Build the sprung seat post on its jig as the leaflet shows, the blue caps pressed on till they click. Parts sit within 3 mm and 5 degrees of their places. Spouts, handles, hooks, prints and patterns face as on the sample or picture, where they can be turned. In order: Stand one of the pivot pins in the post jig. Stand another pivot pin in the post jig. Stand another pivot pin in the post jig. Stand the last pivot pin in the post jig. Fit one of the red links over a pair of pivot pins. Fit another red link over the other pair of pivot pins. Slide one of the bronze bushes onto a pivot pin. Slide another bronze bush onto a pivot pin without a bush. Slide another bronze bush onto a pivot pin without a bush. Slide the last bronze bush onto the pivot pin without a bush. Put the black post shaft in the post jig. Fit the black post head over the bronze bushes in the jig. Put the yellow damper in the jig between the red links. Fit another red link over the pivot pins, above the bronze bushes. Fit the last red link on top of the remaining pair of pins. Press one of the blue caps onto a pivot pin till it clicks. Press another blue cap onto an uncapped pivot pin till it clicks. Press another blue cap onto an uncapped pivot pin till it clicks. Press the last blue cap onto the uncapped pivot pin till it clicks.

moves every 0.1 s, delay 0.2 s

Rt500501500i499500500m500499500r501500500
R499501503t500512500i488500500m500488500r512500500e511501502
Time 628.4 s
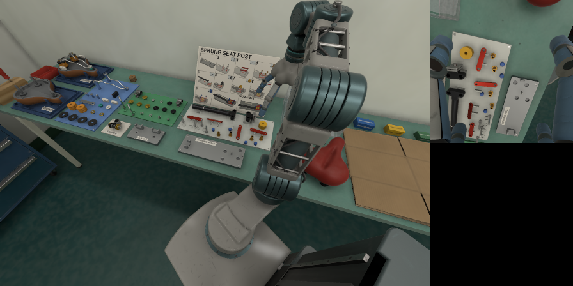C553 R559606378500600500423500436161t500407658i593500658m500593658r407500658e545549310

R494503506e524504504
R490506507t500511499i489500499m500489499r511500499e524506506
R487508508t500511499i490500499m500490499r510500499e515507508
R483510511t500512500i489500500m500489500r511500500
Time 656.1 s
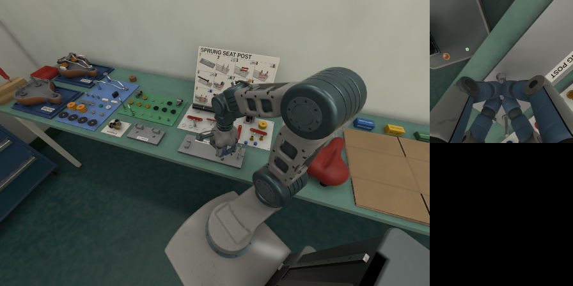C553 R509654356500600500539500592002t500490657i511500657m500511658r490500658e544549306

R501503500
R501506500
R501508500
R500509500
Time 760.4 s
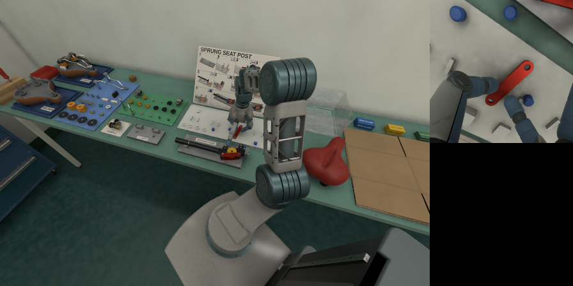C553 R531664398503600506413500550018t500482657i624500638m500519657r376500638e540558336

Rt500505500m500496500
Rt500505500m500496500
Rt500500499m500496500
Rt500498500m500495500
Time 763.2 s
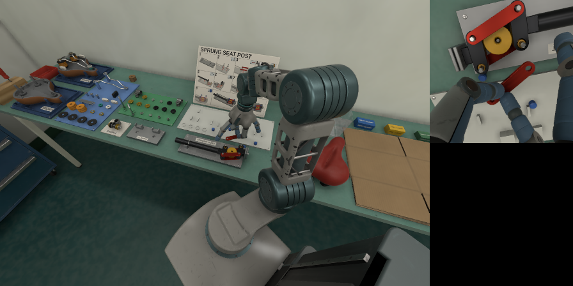C553 R526650374496600500479499598000t500492656i598500656m500510657r402500656e545550312

R497500483499512502500
R499500492499506501500
hold
R500500500
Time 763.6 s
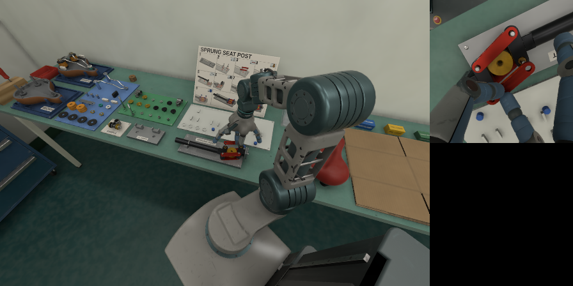C553 R525650367494600500496500600000t500492656i598500656m500510657r402500656e547550307

hold
R499500500500499499500
R499502500499498498500
R499504500499498497500
R500507500
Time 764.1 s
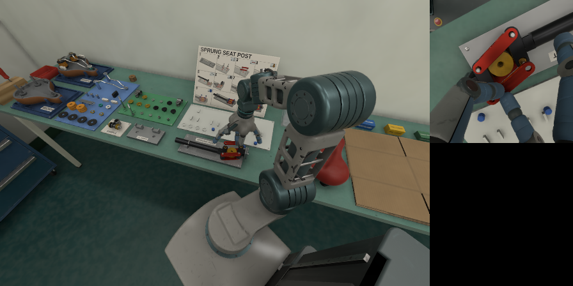C553 R525650367495600500495500600000t500492656i598500656m500510657r402500656e546550307

R500510500
R500512499
R500510500
R500505500
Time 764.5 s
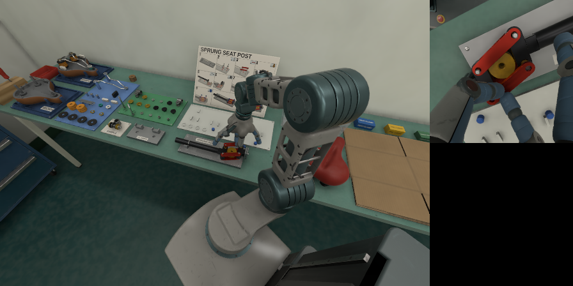C553 R525653367497600499494501600000t500492656i598500656m500510657r402500656e546550309

hold
hold
Rm500484490r499500499
Rt500504496i507500497m500490493r493500496
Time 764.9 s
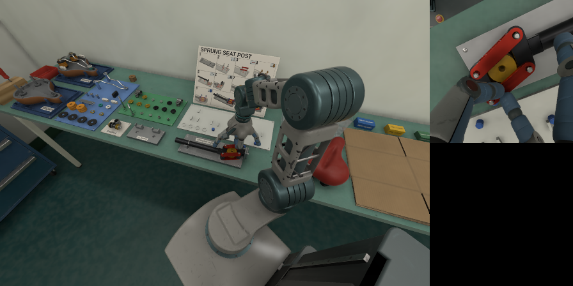C553 R525656367497600499494501600000t500492656i598500656m500510657r402500656e545550311

Rt500494500i517500490m500502498r482500489
Rt500487502i520500487m500511501r481500487
Rt500486502i517500487m500513502r483500487
Rt500491501i513500490r489500491
Rm500504501r493500494
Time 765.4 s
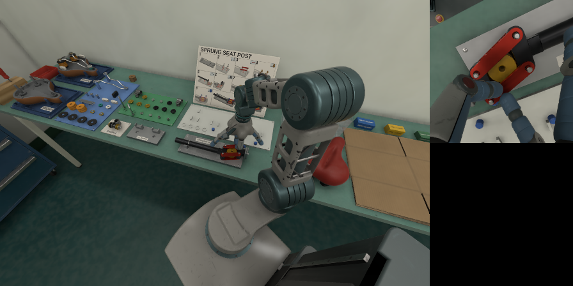C553 R525656367497600499494501600007t500487656i611500648m500512655r388500648e545550311

hold
R500499500500499500500
R500496500500492500500
R500492501501485500500
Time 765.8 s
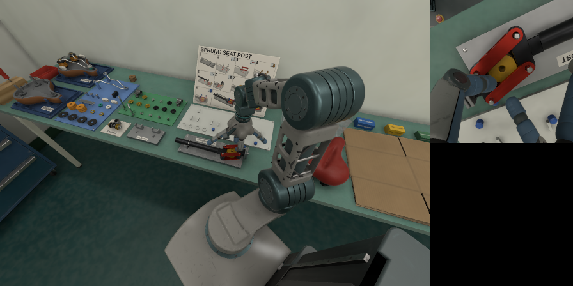C553 R525656367497600499494501600025t500478657i624500638m500522657r377500638e545550311

R501490501501482500500
R502490501500481499500
R503491502500481499500
R504491503500481499500
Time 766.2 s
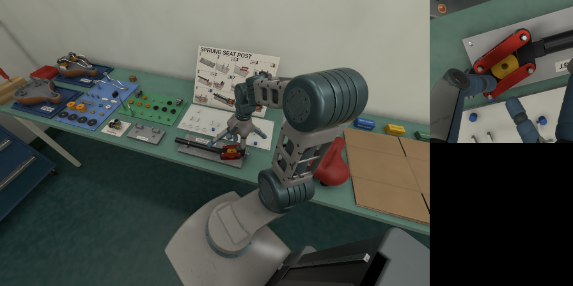C553 R525653367497600499476500597025t500478657i624500638m500522658r376500638e546550309

R506492504501481500500
R507494505501481500500
R508497505501481499500
R508498506500482499500
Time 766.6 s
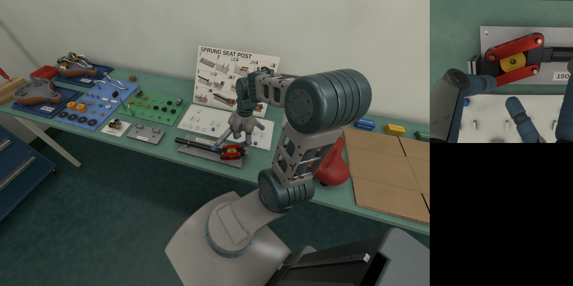C553 R527649368498600499450500586025t500478657i624500638m500522658r376500638e546550308

R509499506500482499500
R509500506500481499500
R508500505501481500500
R508500505501482500500
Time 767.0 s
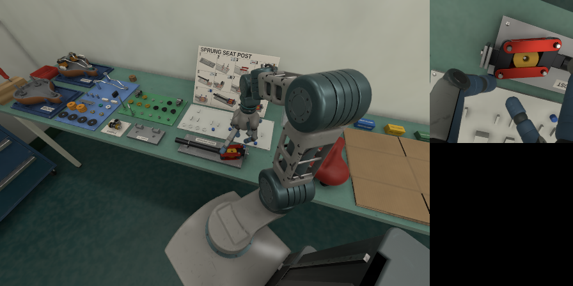C553 R530648370499600499428500569025t500478657i624500638m500522658r376500638e546550309

R509500506501482499500
R508500506500482499500
R505500503500489499500
hold
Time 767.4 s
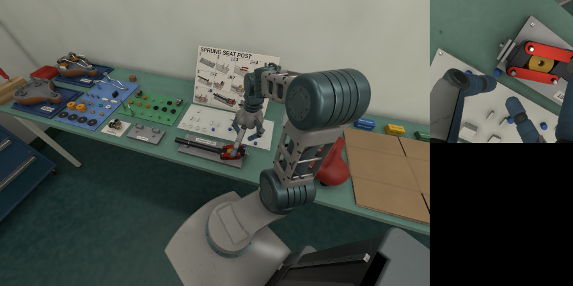C553 R534648373500600500411500546025t500478657i624500638m500522658r376500638e547550310

hold
R499500500500500500500
R499502500
R500513500
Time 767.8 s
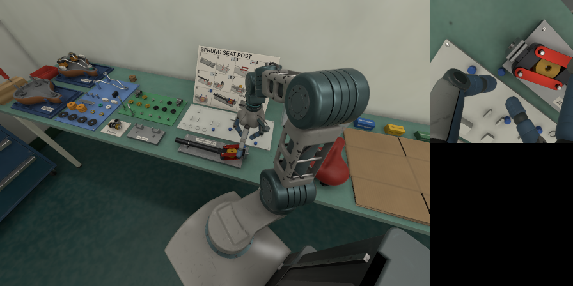C553 R536648374500600500407500538025t500478657i624500638m500522658r376500638e547550310

R500527501
R500537501e499508518
R500539500
R500531499
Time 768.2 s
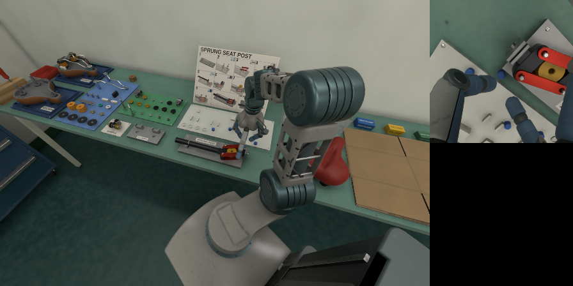C553 R535654374500600500407500537025t500478657i624500638m500522658r376500638e546551314

R499521500
R500510500
hold
hold
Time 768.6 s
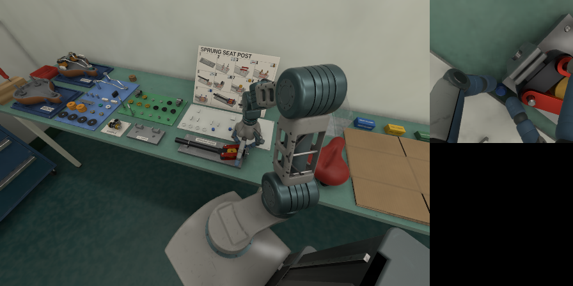C553 R535667374500600499407501537025t500478657i624500638m500522658r376500638e545554321

hold
Rt500504501m500497500
hold
Rt500504501m500496500
Rt500505500m500496499
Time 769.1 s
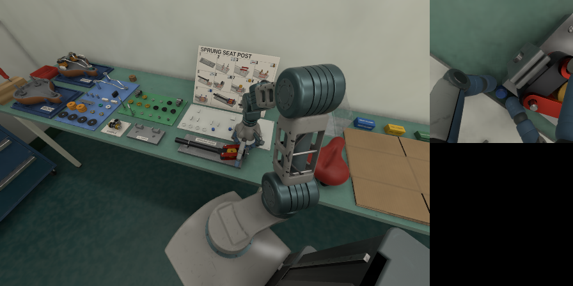C553 R535668374500600500407500537024t500478658i624500638m500521658r376500638e545554321

Rt500504501m500495499
Rt500504501m500495499
Rt500505500m500495499
Rt500507498m500494498
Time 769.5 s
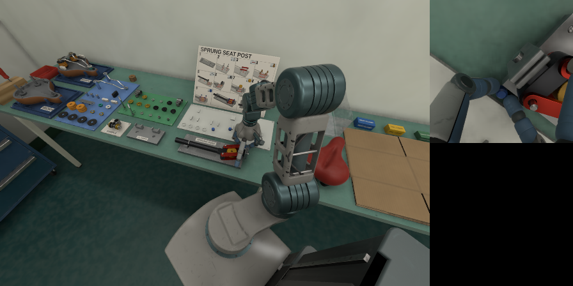C553 R535668374500600500407500537014t500484659i624500638m500517657r376500638e545554321

hold
Rt500505498m500493497
R499501500
hold
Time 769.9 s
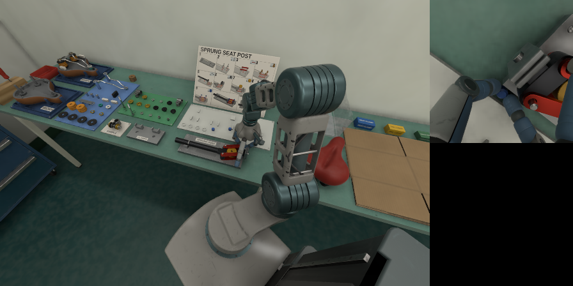C553 R535668374501600500407501537012t500486660i624500638m500517658r376500638e545554321

R499500500500501501500
R499495500500507501500t500504498
R500490500500514500500
R500487500500517500500
R500486500500518500500
R500486499500518500500
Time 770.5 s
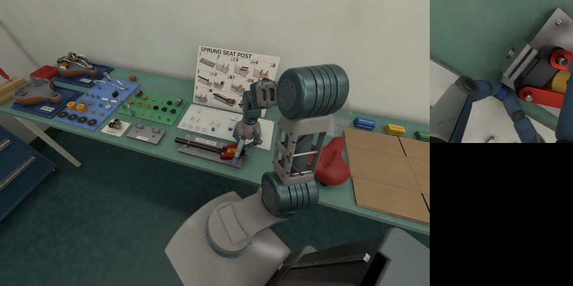C553 R535665374500600500413500550012t500486659i624500638m500517658r376500638e545554320

R499486499500518500500
R499486499500518500500
R499487499500518500500
R498487498500517500500
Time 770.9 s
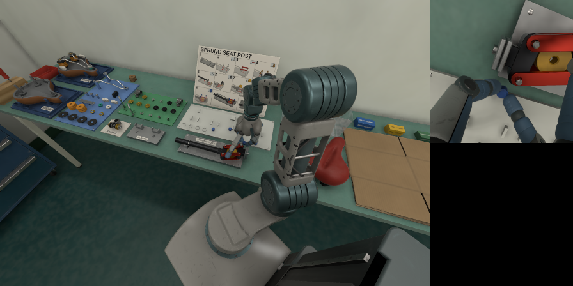C553 R535659373500600500430500571012t500486659i624500638m500517658r376500638e546552316

R498487497500517500500
R497487496500518500500
R496488495500518500500
R494492493499517500500
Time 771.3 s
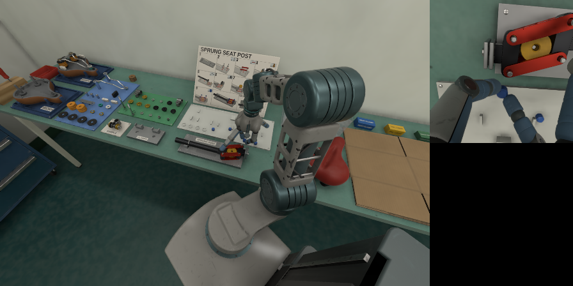C553 R534653372500600500451500587012t500486659i624500638m500517658r376500638e546551312

R493496491499517500500
R492498490500518500500
R492500490500516500500
R495500494500510501500
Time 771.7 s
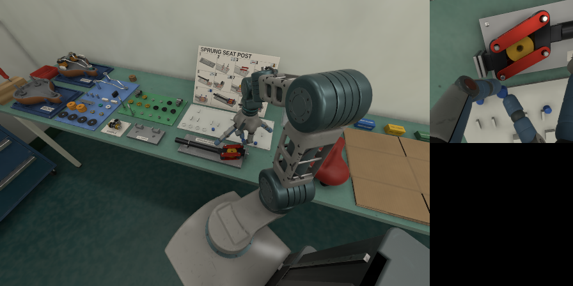C553 R532650369500600500475500597012t500486659i624500638m500517658r376500638e546550308

R498500498
hold
hold
R500505500
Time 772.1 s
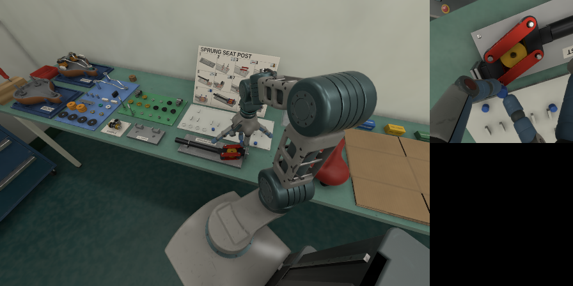C553 R530650367500600500488500599012t500486659i624500638m500517658r376500638e547549306

R501509500
R501510500
R500508500
hold
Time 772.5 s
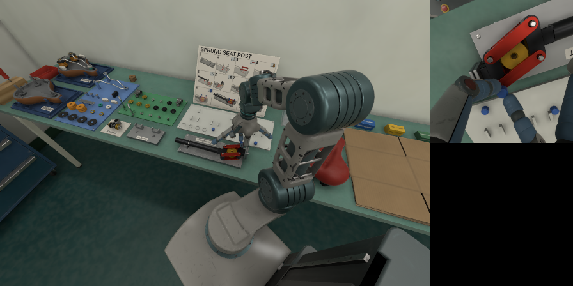C553 R530653367500600500487500599012t500486659i624500638m500517658r376500638e546550308

R500501500
hold
hold
Rt500509496r500500501
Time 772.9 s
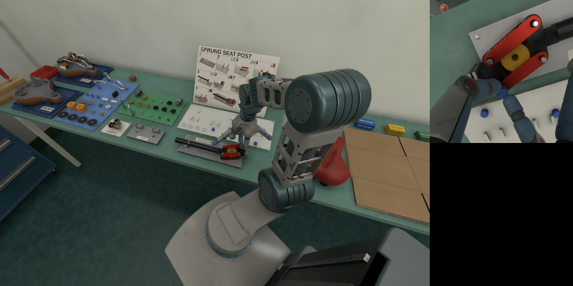C553 R530654367499600500487500599012t500486659i624500638m500517658r376500638e546550308

Rt500519489i497500503m500477487r503500503
Rt500527482i494500505m500464475r507500506
Rt500528480i493500506m500459468
Rt500525482i493500506r507500505
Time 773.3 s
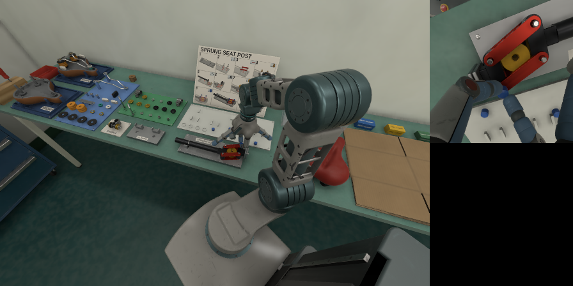C553 R530654367499600500487500599007t500490657i622500640m500517658r379500640e546550308

Rt500522485i493500505m500464473r507500505
Ri493500505r507500505
Rt500521485i493500505m500466474r507500505
Ri493500505r507500505
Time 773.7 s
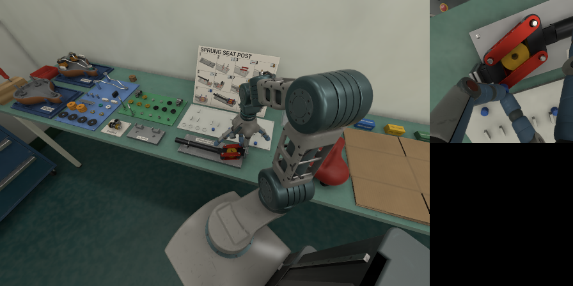C553 R530653367499600501487499599000t500495655i614500646m500511655r386500646e546550308

R500505499i493500505r507500504
R500508499i496500503r507500504
R500512500i499500500r508500504
R500515500499500499500i503500498r507500504
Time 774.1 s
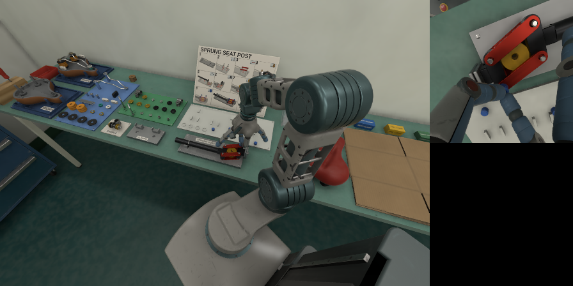C553 R530653367499600501487499599000t500494655i606500652m500511655r394500651e546550308

R500517500
R500520499
R500521499
R500522499
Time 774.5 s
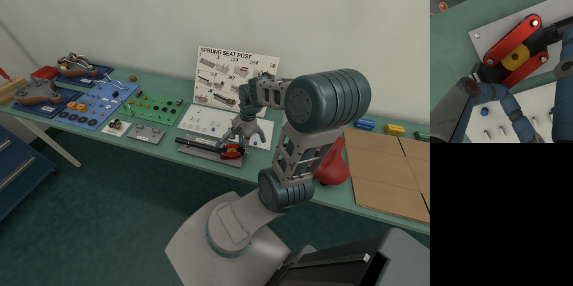C552 R530654368500600502488498599000t500494654i608500651m500511655r402500656e546550309

R500521499
R500516499
R500511499
R500507499
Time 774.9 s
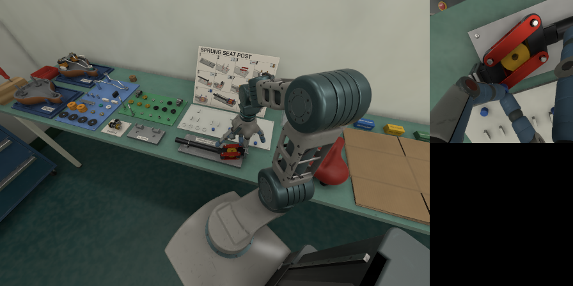C552 R530654368500600502488498599000t500494654i608500651m500511655r402500656e546550309

R500505500
R500504500
hold
hold
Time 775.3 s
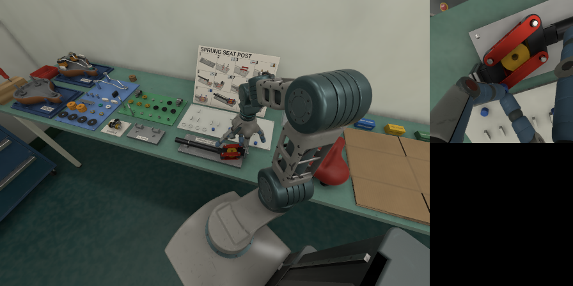C553 R530653367500600501487499599000t500494655i608500651m500510655r402500656e546550308

hold
R500500500500500500500
hold
hold
Rt500518488i501500499m500473480
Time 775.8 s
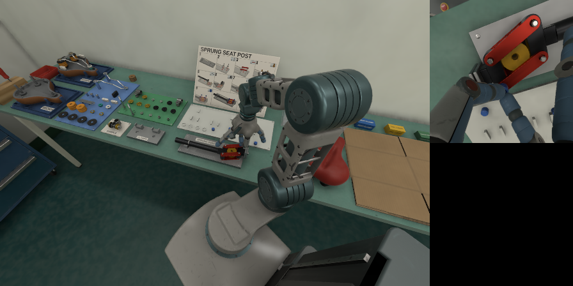C553 R530653367500600501487499599000t500494655i608500651m500509654r402500656e546550308

Rt500515491i502500499m500478484r499500499
R500500500t500512494i503500498m500483489r497500498
Rt500507496i504500497m500489493r494500497
Rt500505496i505500497m500491494r492500496
Rt500502499i505500496m500496497r492500495
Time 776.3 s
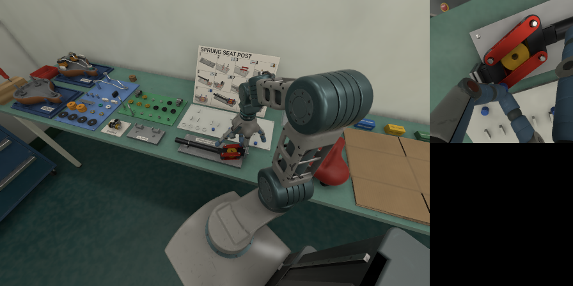C553 R530653367500600501487499599000t500495655i611500649m500509655r399500654e546550307

Rt500499500i504500497m500500499r493500496
Rt500495501i504500496m500503500r492500495
Rt500488502i506500495m500509502r489500492
Rt500484503i507500494m500513503r487500490
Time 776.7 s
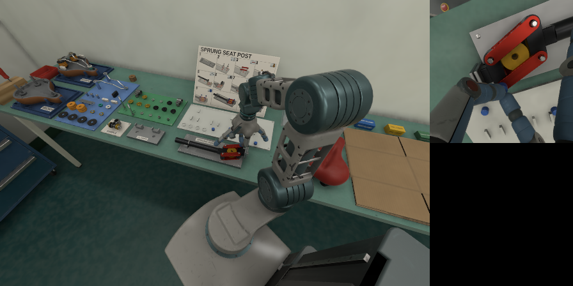C553 R530653367500600501487499599000t500493655i616500645m500511655r390500649e546550308

Rt500487502i507500494r489500491
hold
Rt500498500
R499494502
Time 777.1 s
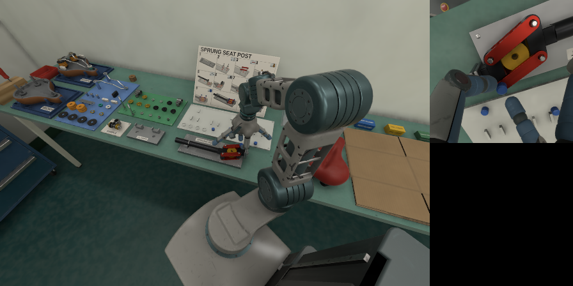C553 R530653367500600501487499599026t500478658i623500639m500522657r378500640e546550308

R498488505499499500500t500501500m500499500
R495488518499497500500m500499500
R490492533500497500500t500501500
R487496542500497500500
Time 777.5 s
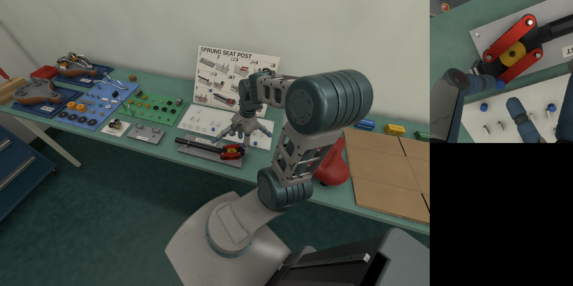C553 R530650369500600500486500599027t500477658i624500638m500523657r376500638e546550308

R486499544500496500500
R487500544501496500500
R487500543501497500500
R489500536501498500500
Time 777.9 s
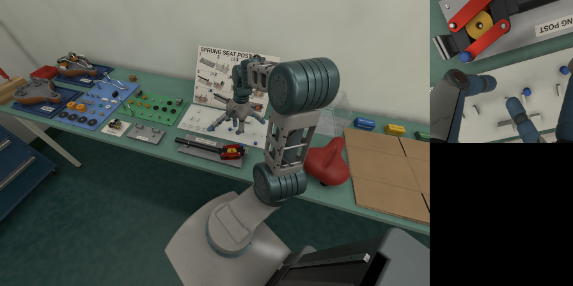C553 R524648386500600499481501598026t500478658i624500638m500523657r376500638e541551321

R491501528501498500500
R495500516
hold
hold
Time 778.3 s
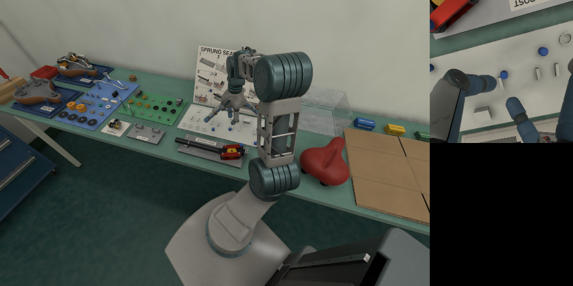C553 R520648401500600500478500597026t500478658i624500638m500523657r376500638e535555336

hold
R500513500
R500526500
R500534500
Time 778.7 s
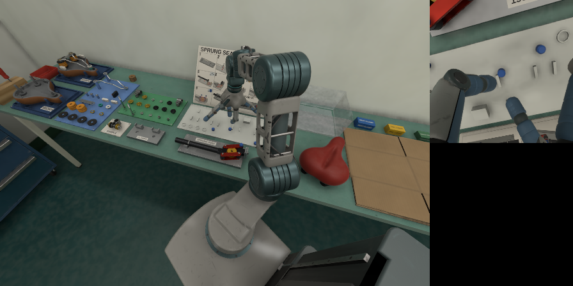C553 R520650401500600500478500597026t500478658i624500638m500523657r376500638e535556337

R500535500e499511513
R500528500
R500518500
R499508499
